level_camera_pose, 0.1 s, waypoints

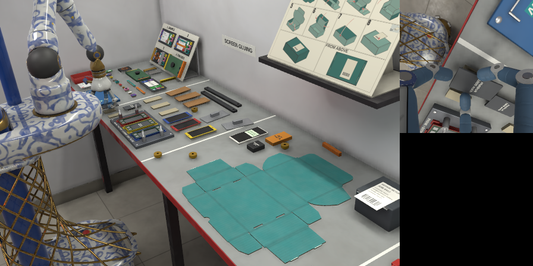R -485 781 1786, 0 100 -1, 86 0 51, 41, tips 0 -31 134, 25 12 133, -25 12 133. Base. Camera 808, -3 47 88, 100 7 0
R379695696500600499586500551041t500500500i500500500m500500500 B500500500

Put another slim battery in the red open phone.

R382683693500600499586500550026t500499500i495499498m505499498
